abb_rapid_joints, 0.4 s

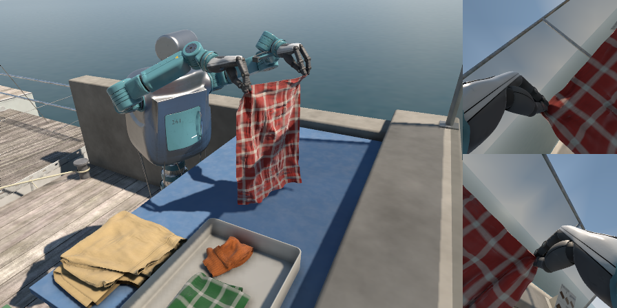R joints 122 26 -77 76 43 -60 48, 727 -126 484, 69 0 -72, 72 14 68, 0, tips 13 43 124, 22 48 125, 4 45 124. L joints 126 29 -83 77 46 -57 50, 725 147 484, 69 0 -72, -72 14 -68, 0, tips 14 -44 124, 21 -49 125, 4 -45 125. Torso joints 228. Base. Camera 1420 -773 752, -68 57 -46, 65 76 -3
T_ROB_R: MoveAbsJ [121.9,25.5,-77.0,75.6,42.8,-60.2,47.9], vmax, fine, tool0;
T_ROB_R: g_MoveTo 0.0;
T_ROB_R: Set_thumb [13.4,43.0,123.5];
T_ROB_R: Set_index [21.7,48.1,124.9];
T_ROB_R: Set_middle [4.1,44.6,123.8];
T_ROB_L: MoveAbsJ [125.5,29.2,-83.0,77.4,46.5,-57.0,49.8], vmax, fine, tool0;
T_ROB_L: g_MoveTo 0.0;
T_ROB_L: Set_thumb [14.4,-44.0,124.1];
T_ROB_L: Set_index [21.1,-49.1,125.3];
T_ROB_L: Set_middle [4.2,-45.4,124.8];
Set_torso [227.7];
Set_base [0.0,0.0,0.0];

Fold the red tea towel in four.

T_ROB_R: MoveAbsJ [118.6,26.0,-77.4,76.3,41.6,-59.4,48.8], vmax, fine, tool0;
T_ROB_R: Set_thumb [19.4,76.0,105.3];
T_ROB_R: Set_index [17.7,23.6,111.4];
T_ROB_R: Set_middle [5.3,35.5,118.3];
T_ROB_L: MoveAbsJ [122.1,29.2,-83.3,77.8,44.7,-56.3,51.2], vmax, fine, tool0;
T_ROB_L: Set_thumb [20.2,-78.9,103.8];
T_ROB_L: Set_index [18.5,-25.2,112.6];
T_ROB_L: Set_middle [5.8,-34.3,117.8];
Set_base [0.0,0.2,0.0];
